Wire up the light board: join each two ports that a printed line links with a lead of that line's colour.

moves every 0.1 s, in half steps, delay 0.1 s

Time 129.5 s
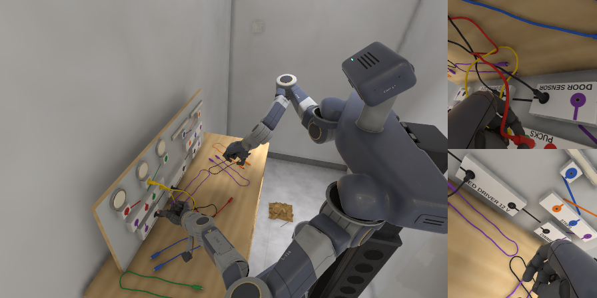C536 R515679473507599511416500555011t517529607i518566608m506543575r490540566l479539560e573603517 L444676399407497536476429433001t518465606i518443608m507455563r490457556l478458551e514626299

R525516551502536499500e516510506
R518510536502524499500
R512506521502516499500
R507502510
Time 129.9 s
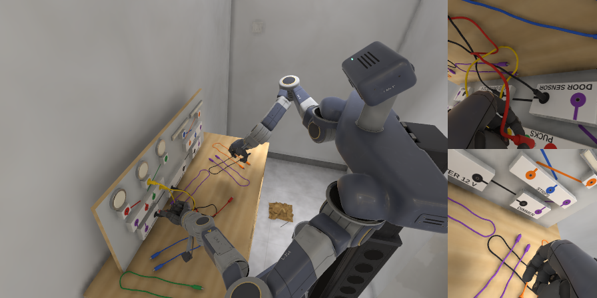C536 R519681481510599509429500571011t517529607i518566608m506543575r490540566l479539560e576605518 L444677399407497536476429433001t518465606i518443608m507455563r490457556l478458551e514626299

hold
hold
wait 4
R501498497
hold
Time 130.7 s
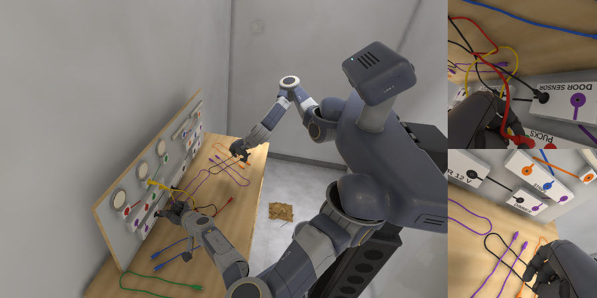C536 R519682482510599510430500571011t517529607i518566608m506543575r490540566l479539560e576605518 L444677399407497536476429433001t518465606i518443608m507455563r490457556l478458551e514626299

hold
hold
L497498499501504502500t501486493i503515491
L491496501501506502500t503480488i505520486
L481496504t503479487i505521485
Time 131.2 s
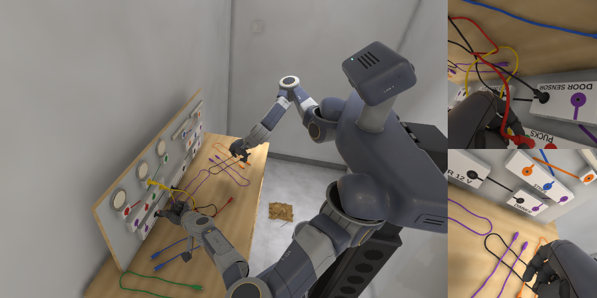C536 R519681481510599510430500571011t517529607i518566608m506543575r490540566l479539560e576605518 L443676399408496538476430433001t518465606i519443608m507455563r490457556l478458551e514627299

L476496507
L474498508i505522484
L474498508
L479498505
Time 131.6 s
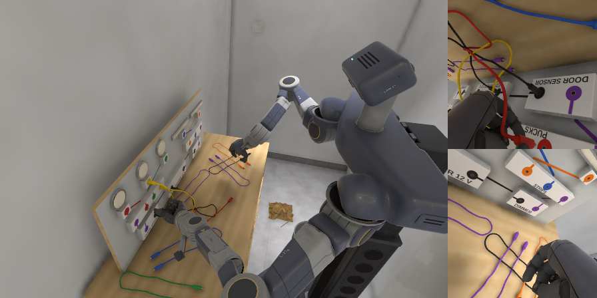C536 R519681481510599510430500571011t517529607i518566608m506543575r490540566l479539560e576605518 L437676400408496539475430434001t518465606i518443609m507455563r490457556l478458551e511626302

L485498503
L487498502
L487498502t503478486
L485498503
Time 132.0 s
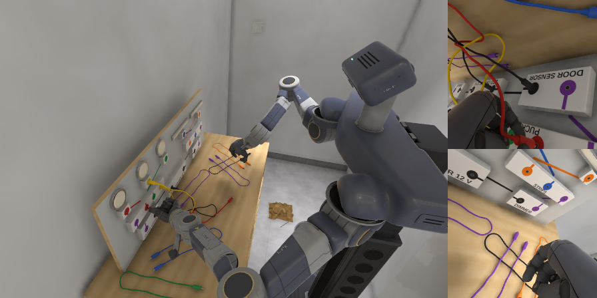C536 R519681481510599510430500571011t517529607i518566608m506543575r490540566l479539560e576605518 L433676401408496539475430434001t518465606i518444609m507455563r490457556l478458551e510626304

L481498501
L474498498
L472498498
L473498497
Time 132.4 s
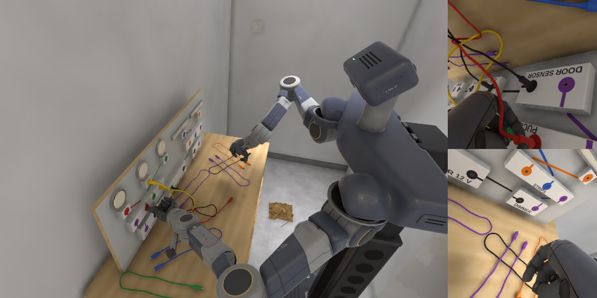C536 R520681481510599510430500571011t517529607i518566608m506543575r490540566l479539560e576605518 L432676402408496540474430434000t517465606i518443609m507455563r490457556l478458551e509626306

hold
hold
hold
L496500491
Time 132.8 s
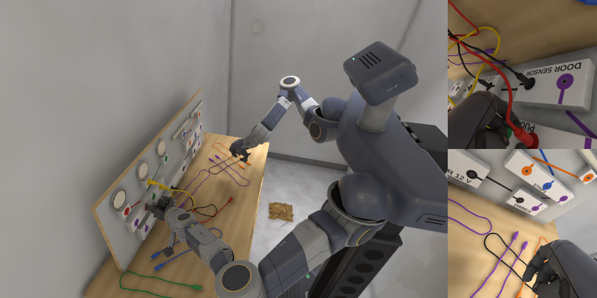C536 R520681482510599510430500571011t517529607i518566608m506543575r490540566l479539560e576605518 L431676403408496540474430434000t515464605i518444608m507455563r490457556l478458551e508626307

L503502493t504484491i504517489
L504502492t501495497i501506497
L504502492t500501500i500499500
L504502492t500503500i500498500
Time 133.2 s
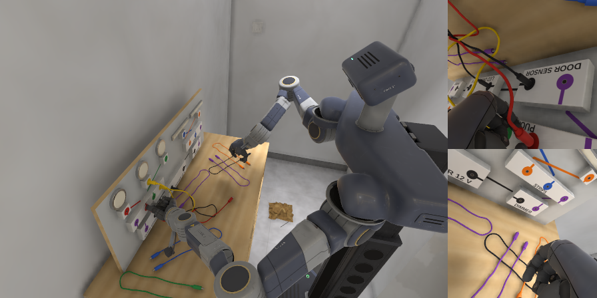C536 R519682482511599510430501571011t517529607i518566608m506543575r490540566l479539560e576605518 L431676403408496539475430434000t515463605i518444609m507455563r490457556l478458551e509626306

L507502493t501504500i500496499
L510500493t500505500i499495499
L515498494t501507501i499491499m500501505r500502503l501502502
L524498493t502504501i499493500m500502507l500501503
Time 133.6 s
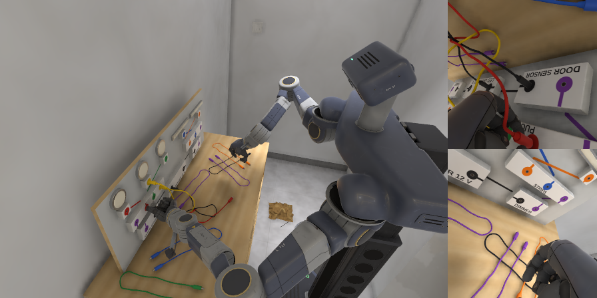C536 R519681481510599510430500571011t517529607i518566608m506543575r490540566l479539560e576605518 L432676402408496539475430433004t515467605i518440608m507455563r490457556l478458551e509626305

L531498493i500496500m499501508r500502507l501502506
L527498493m499500506r500500504
L518498495i500501500m500499504r500500503l500500503
L509500496r500500502l500500502
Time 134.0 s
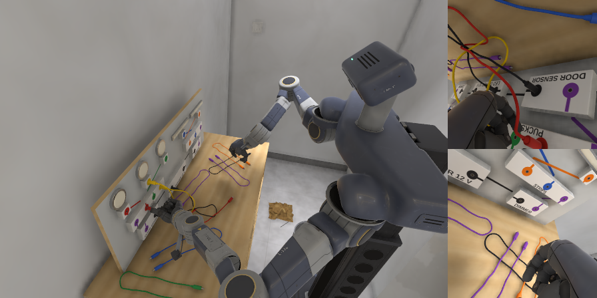C536 R519681481510599510430500571011t517529607i518566608m506543575r490540566l479539560e576605518 L437676400408496539475429434011t517471606i518434608m506457572r490459562l479461557e512626302

Lr500500502l500500502
Lm500500501r500500502
Lr500500502
hold
L500500500501504504500r500501501
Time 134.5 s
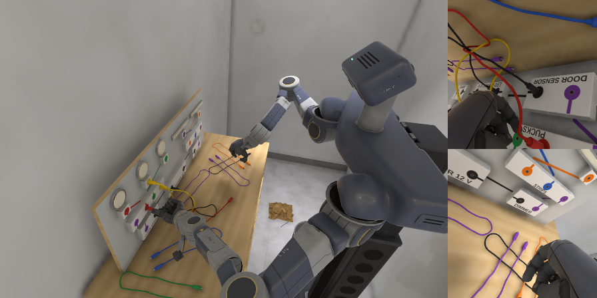C536 R519681481510599510430500571011t517529607i518566608m506543575r490540566l479539560e576605518 L438676400408496539475430434011t517471606i517435608m507456574r490459565l479461559e512627302

L497502499502506506500t500496500i500504500
L494504499503504508500i501505500
L493504497502504506500t501496500i501505500
Li501505500
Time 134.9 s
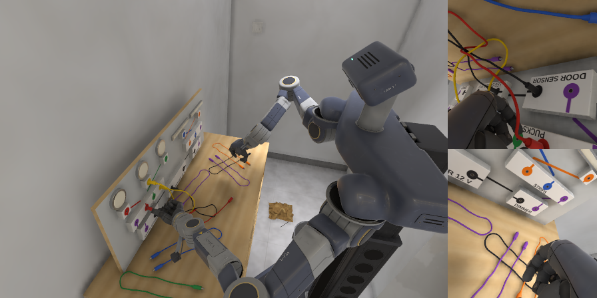C536 R519681481510599510430500571011t517529607i518566608m506543575r490540566l479539560e576605518 L437677400409492542476429433006t517468606i518438608m507456574r490460566l479461559e514633301

L502500499501502502500t500498500i500505500
Li500505500
L502498499t500498500i501505500
Lt500497500i501505499
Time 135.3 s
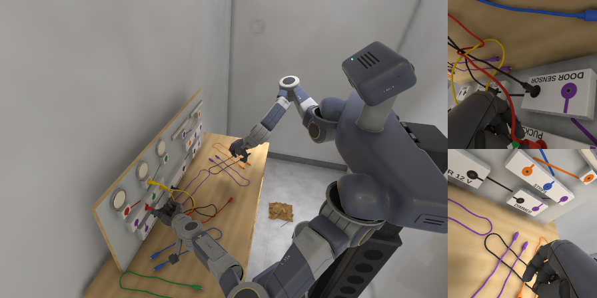C536 R519681481510599510430500571011t517529607i518566608m506543575r490540566l479539560e576605518 L437677400410490543476429433001t518466606i518443608m507456574r490460566l479461559e515634301

Lt500497500i500504499
Lt500499499i500502499
Lt501496497i501505497m500500498r500500498l500500499
Lt501495497i501506497m500500497r500500497l500500497
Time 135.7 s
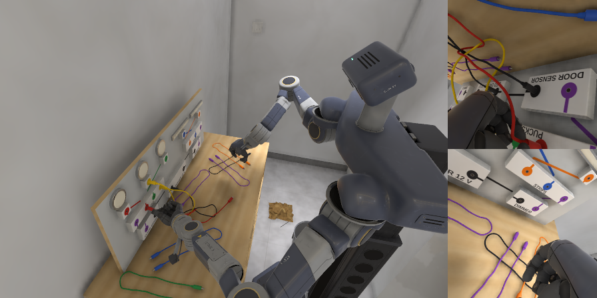C536 R519681481510599510430500571011t517529607i518566608m506543575r490540566l479539560e576605518 L437677400410490543476430433000t517464606i519446608m507456574r490460566l479461559e515634301

Li501506497m500500497
L502496499t500494497i501507496m500500497r500500497
L501492502t501493497m500500497r500500497l501499498
L497492502t501492496i502508495m500500497l501499498
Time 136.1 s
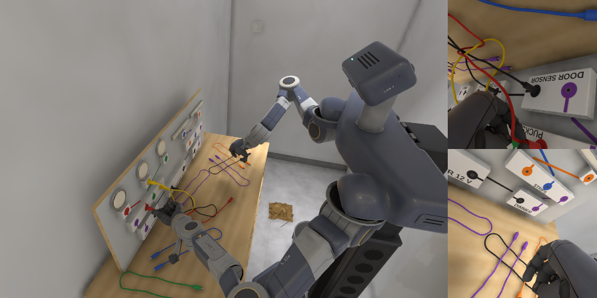C536 R519681481510599510430500571011t517529607i518566608m506543575r490540566l479539560e576605518 L437677400410491543476430433000t518465606i519447608m507456570r490460562l478460556e515634301

L494494502t501491496m500500497r500499498l501499498
L487496499
L482498498t501490495i500509495m500500497r500499498l500500498
L477496499
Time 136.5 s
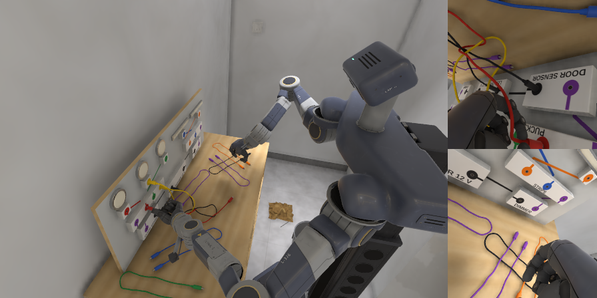C536 R520681481510599510430500571011t517529607i518566608m506543575r490540566l479539560e576605518 L436676401410491543475430433000t518465606i522447607m507456567r490459560l479459554e514633301

L473496499t501489495i500511495m500499498r500499498l500500498
L474496501
L474496501m500499498r499499498l500499499
hold
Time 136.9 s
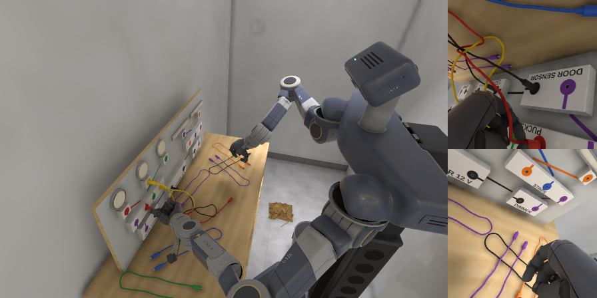C536 R520681481510599510430500571011t517529607i518566608m506543575r490540566l479539560e576605518 L435676400410491543475430433000t517465605i520447606m507455564r490458558l479459552e514633302

hold
hold
L477494502
L477494502
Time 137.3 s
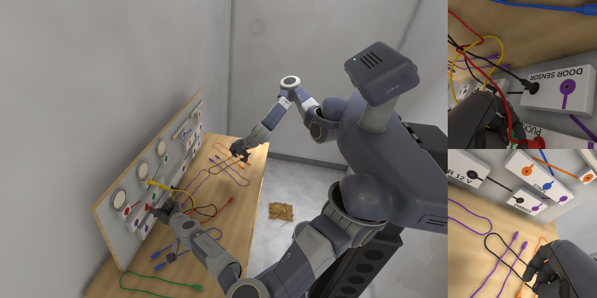C536 R520681481510599510430500571011t517529607i518566608m506543575r490540566l479539560e576605518 L435676401410491543475430433000t517465605i520446607m507455563r490458557l478458552e513633302

L475494503
L473494504
L473494504
L471494501
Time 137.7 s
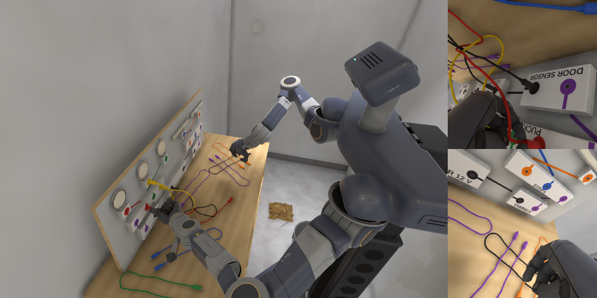C536 R520681481510599510430500571011t517529607i518566608m506543575r490540566l479539560e576605518 L435676401410491543475430433000t517465605i520446607m507455563r490458557l478458552e513633303

L471494501
hold
hold
L482494498
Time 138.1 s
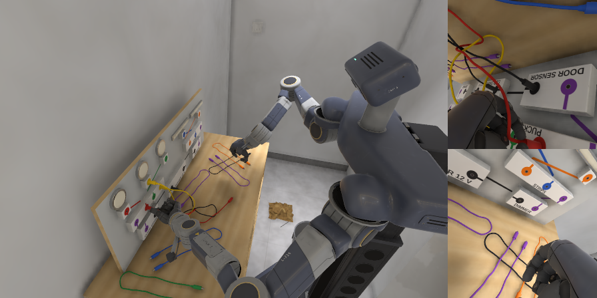C536 R520681481510599510430500571011t517529607i518566608m506543575r490540566l479539560e576605518 L435676401410491543475430433000t517464605i520446607m507455563r490458557l478458552e513633303

L493494497
L501496497
L506496498
L506496498
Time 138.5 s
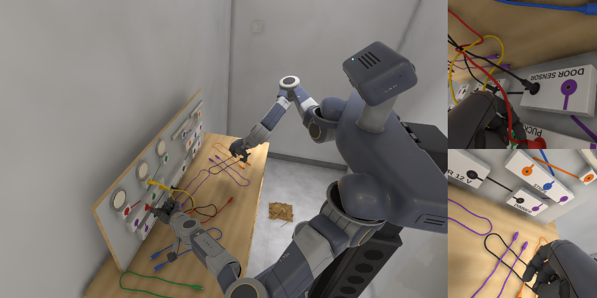C536 R519682482511599510430501571011t517529607i518566608m506543575r490540566l479539560e576605518 L435676401410491543475430433000t517465606i520447608m507455563r490458557l478458552e513633302

hold
Lt502488494i502512493r500499499l500500499
hold
hold
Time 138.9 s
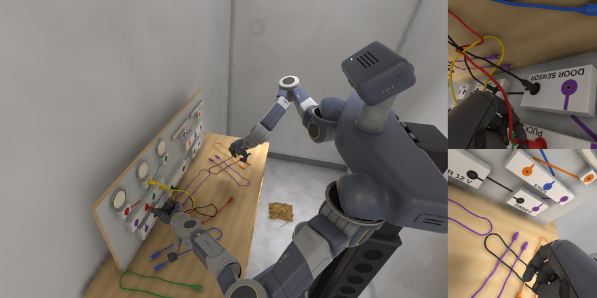C536 R519682481510599510430501571011t517529607i518566608m506543575r490540566l479539560e576605518 L436676401410491543476430433000t517464607i519447609m507455563r490458556l478458551e514633301

hold
R500502490 Lt502490495i502509494m500500501r500500501l500500501
R498506480501498502500 L506498498t501500500i500496498m500502503r500502503l501502502
R492512464501494502500 L508498497t498513500i498481499m500502508r500501505l501502505
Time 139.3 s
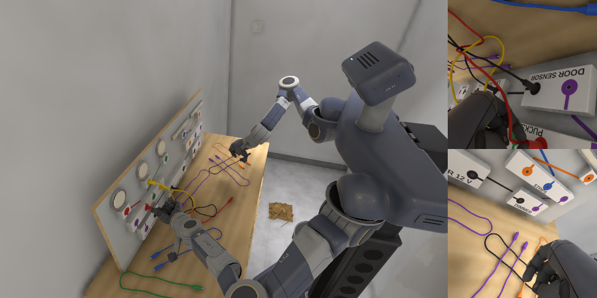C536 R519682480510599510430500571011t517529607i518566608m506543575r490540566l479539560e574606518 L436676401410490543476429433000t517464607i519447609m507455563r490457556l478459551e514633301

R488518448500490500500e442522479 L509498496t498518501i497476499m499501509r500501505l501502507
R485526430500488500500e423524470 L513500494i497480500r500501504
R480530419500486500500 L521500495t500509500i499491500m500499504r500500502
R479538417500484500500 L535502495t500504499r500500502l500500502
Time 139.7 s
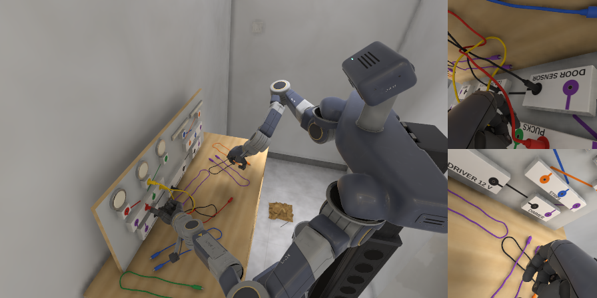C536 R516686470509599511425500566011t517529607i518566608m506543575r490540566l479539560e563610514 L437676400410490543476429433024t515480608i516425608m506457572r490459562l479461558e515633300

R482544425500486500500 L550502495r500500502
R489546439500490500500e443538457 L569502494t501501499r500500502
R494546456499492503500 L581502495503500501500t501495500i500504500r500501502
R496542473499494503500 L581498495508502497500t502488500i501512500
